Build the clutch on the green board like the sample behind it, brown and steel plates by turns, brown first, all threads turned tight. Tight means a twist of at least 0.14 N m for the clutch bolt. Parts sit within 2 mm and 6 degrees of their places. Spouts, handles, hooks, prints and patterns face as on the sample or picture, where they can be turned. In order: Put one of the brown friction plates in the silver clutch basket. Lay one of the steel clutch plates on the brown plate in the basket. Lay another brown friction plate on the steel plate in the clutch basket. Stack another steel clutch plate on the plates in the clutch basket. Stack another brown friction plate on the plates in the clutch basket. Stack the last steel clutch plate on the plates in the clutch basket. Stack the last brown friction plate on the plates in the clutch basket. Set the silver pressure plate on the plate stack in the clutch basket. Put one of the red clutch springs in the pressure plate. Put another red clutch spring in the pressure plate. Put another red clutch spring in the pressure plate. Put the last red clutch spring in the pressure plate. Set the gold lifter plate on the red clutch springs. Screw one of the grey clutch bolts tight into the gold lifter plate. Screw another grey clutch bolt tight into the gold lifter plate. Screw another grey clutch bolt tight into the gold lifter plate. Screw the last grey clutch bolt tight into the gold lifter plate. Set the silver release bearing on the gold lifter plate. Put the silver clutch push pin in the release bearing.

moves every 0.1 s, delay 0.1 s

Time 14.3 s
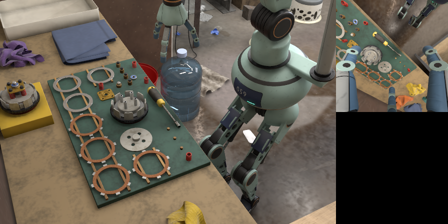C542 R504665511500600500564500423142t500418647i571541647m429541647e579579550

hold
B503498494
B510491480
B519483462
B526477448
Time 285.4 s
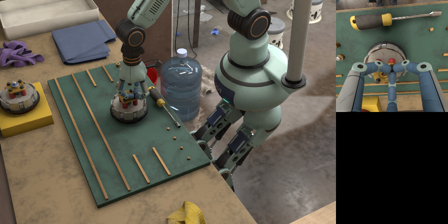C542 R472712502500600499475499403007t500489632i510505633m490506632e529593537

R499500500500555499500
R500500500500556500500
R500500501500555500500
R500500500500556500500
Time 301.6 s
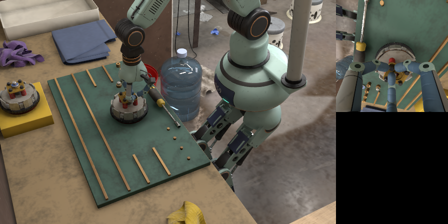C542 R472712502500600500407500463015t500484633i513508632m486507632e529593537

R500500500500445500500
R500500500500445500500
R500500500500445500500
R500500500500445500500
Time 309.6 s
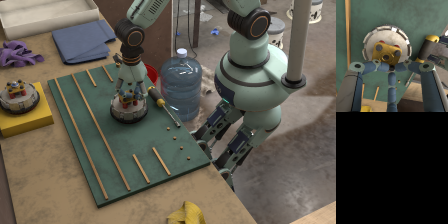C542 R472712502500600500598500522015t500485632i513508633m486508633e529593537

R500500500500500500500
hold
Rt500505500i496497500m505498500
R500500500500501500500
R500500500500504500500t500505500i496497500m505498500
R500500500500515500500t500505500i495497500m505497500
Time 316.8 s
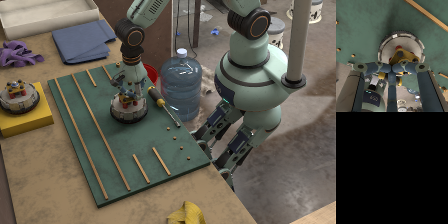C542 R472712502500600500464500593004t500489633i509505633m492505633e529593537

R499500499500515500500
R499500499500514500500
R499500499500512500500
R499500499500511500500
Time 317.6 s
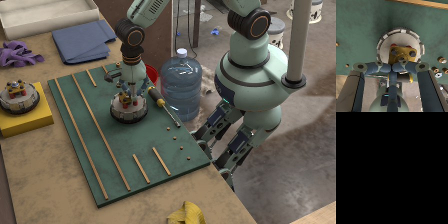C542 R472711502501600500499500600005t500489633i510504634m492507634e529593537

R499501500500507500500
Ri473489472m522482473
R499501500500502500500
hold
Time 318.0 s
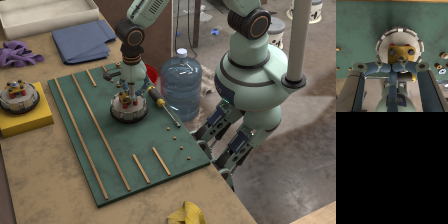C542 R472711502501600499507501600006t500489633i510503634m493507634e529593537

hold
Rt500515488i478491480m518486481
Rt500505496i491497494m507494494
Rt500499500i501500500m499500500
Rt500497500i503502500m497502500
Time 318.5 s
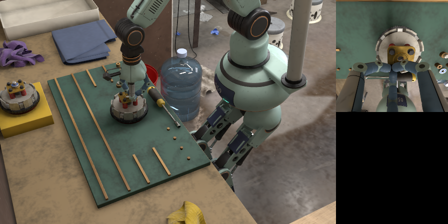C542 R472711502501600499508501600006t500489633i510503634m492507634e529593537

Rt500494500i505503500m495503500
Rt500494500i506505500m493503500
Rt500497499i503504499m495501499
hold
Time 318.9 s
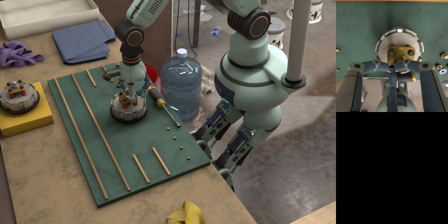C542 R472712502501600499508501600015t500484633i514506633m488509634e528593537

hold
Rm500499500
Rm500499500
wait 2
R500494500t500492500i506504500m493504500
R500489503500501500500
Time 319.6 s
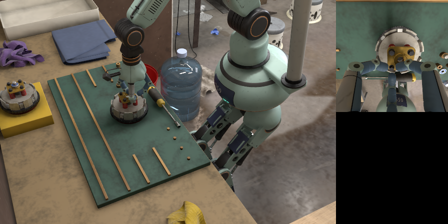C542 R472712502501600499508500600019t500483632i515508632m485509633e529593537

R498489516500507500500
R497494529500514500500
R496497536500517500500
R496499539501517500500
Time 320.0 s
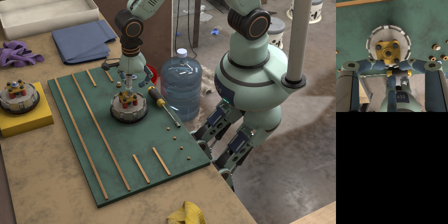C542 R471708511500600499522501598033t500475632i521512632m479512633e531590541

R496500539501517500500
R496501539501518500500
R496500539500519500500
R495500539500518501500
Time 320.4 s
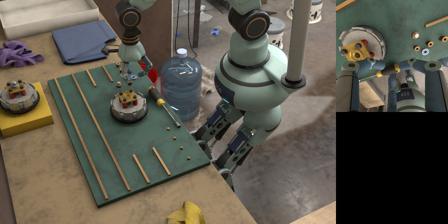C542 R469708528500600499547500588034t500475632i521512633m478513633e532588547

R496500539501518500500
R496501539501518500500
R495505538501517500500
R495512537501517500500
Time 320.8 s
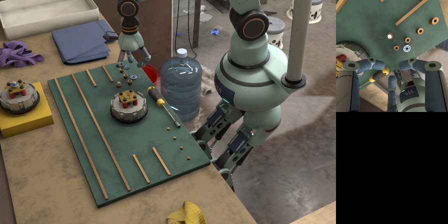C542 R467708545500600499569501572034t500475632i521512633m478513633e532587552

R497523529500514500500
R498531520500509500500
R499531511501504500500
R499526504
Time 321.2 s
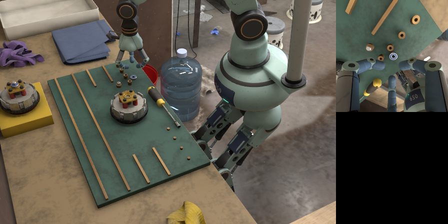C542 R465719557500600499581500559034t500475632i521512633m478513633e525591556

R500515500500501501500
R500506500
hold
hold
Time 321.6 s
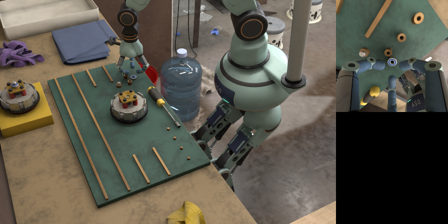C542 R465724557500600499582501558034t500475632i521512633m478513633e521594556

hold
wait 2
R501506499
R501512499
R500516500
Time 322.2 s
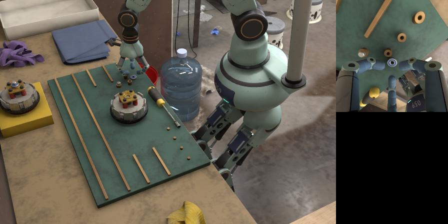C542 R465726557499600499582501558034t500475632i521512633m478513633e520594556

R500517500
R500512500
R500506500
hold
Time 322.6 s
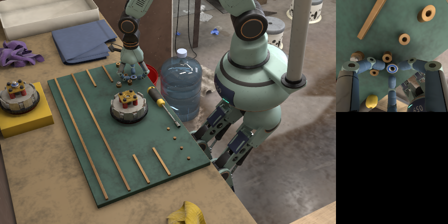C542 R465732557500600499582501558034t500475632i521512633m478513633e516598556

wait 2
Rt500506500i496498500m504497500
hold
Rt500505500i496497500m504497500
Rt500503500i496497500m505498500
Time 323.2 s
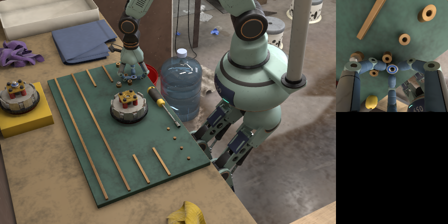C542 R465732557499600499582501558027t500479632i519511633m481511633e516598556

Rt500503500i496497500m505498500
Rt500503500i496498500m505498500
Rt500501500i499500500m500500499
Rt500501499i497499498m503498498
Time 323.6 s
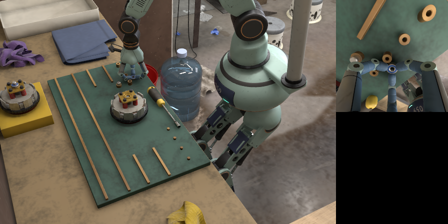C542 R465732557499600499582501558020t500482633i516509633m485509633e516598556

Rt500502497i495497496m505497496
hold
Rt500503498
Rt500504498i494497497m506497497
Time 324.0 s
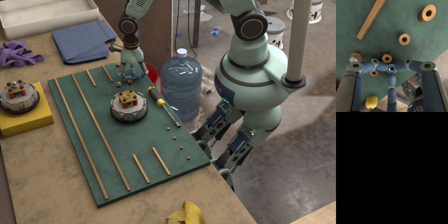C542 R465732557499600499582501558019t500481632i515508632m485508632e516598556

Ri493497496m507497496
Rt500505497m507496496
hold
R500497500
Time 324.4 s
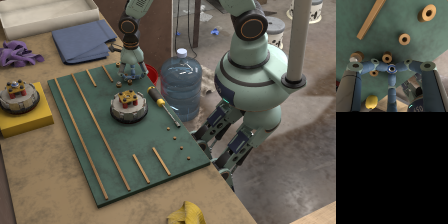C542 R465732557499600499582501558019t500482632i515508632m485508632e516598556

R500491500
R500481499
R500472498
R500466495
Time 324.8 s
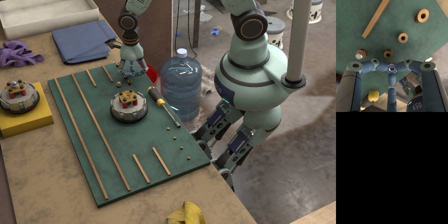C542 R465726557499600499581501558019t500482632i515508632m485508633e519595556

R500464490500501499500
R500466480500502499500
R500471469500504500500
R500480459500505500500
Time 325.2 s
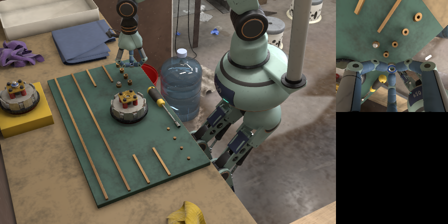C542 R465711550500600499583501556019t500482632i515508632m485508633e528589554

R500490452500505500500
R499497447500506500500
R499499447500506499500
R499499452499505499500
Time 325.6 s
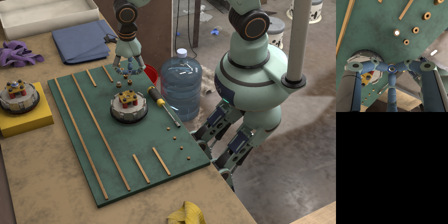C542 R465707529500600500587500549019t500482632i515508632m485508633e531588549

R499500471
R499500491498500500500
hold
hold
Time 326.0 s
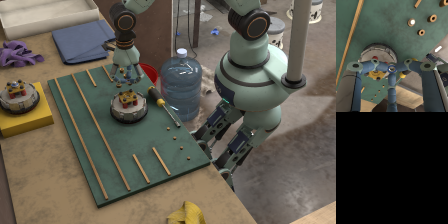C542 R465707518500600499589500546019t500482632i515508632m485508633e529590544

R500500500
hold
R500500499
R500500497500497500500
R500500493500493500500
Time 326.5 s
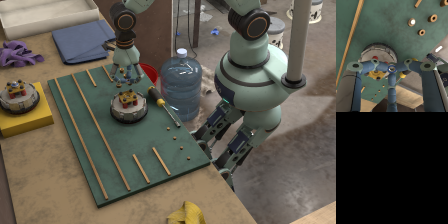C542 R465707518500600498589500546019t500482632i515508632m485508633e529590544

R500499489500490500500
R501499485500487500500
R501500483501484500500
R501500482501483501500i493496496
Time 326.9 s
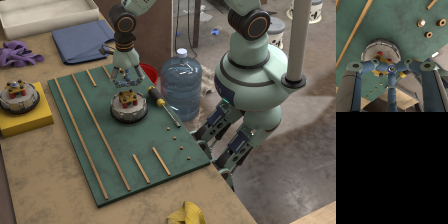C542 R465707513500600499579500561019t500482632i515508632m485508633e529591543

R500499482500483501500
R500500484500485500500
R500503488500489500500
R500505493500493500500
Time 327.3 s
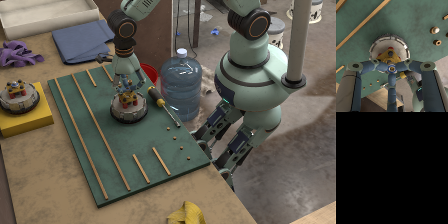C542 R466707506500600500563500578019t500482632i515508633m485508633e528592539

R500504497
hold
R500500500
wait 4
R500503500
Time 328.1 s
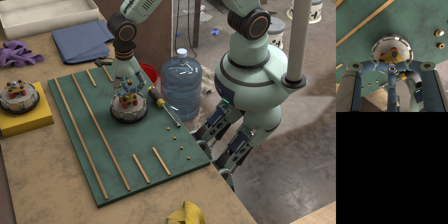C542 R466708504500600500559500580019t500482632i515508633m485508633e527593538

R499505500500499500500
R499506500
R500507500
R500505500
